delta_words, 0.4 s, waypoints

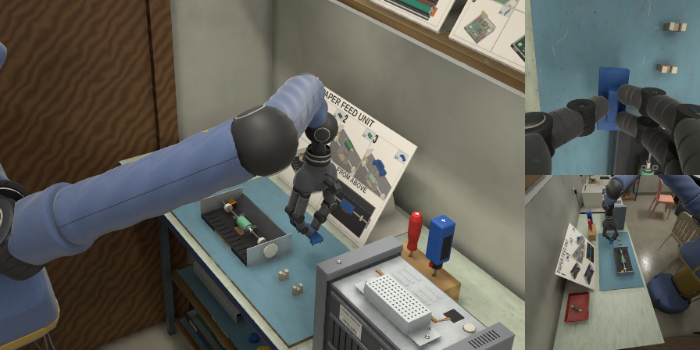R 120 1088 1528, -6 100 -3, -85 -7 -52, 6, tips 0 -15 175, 15 14 177, -15 14 177. Camera 1971, 0 53 85, 100 0 0

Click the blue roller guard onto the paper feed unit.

R left 121 up 11 away 86 tipright 1 close 6t500524488i500483493m500481492
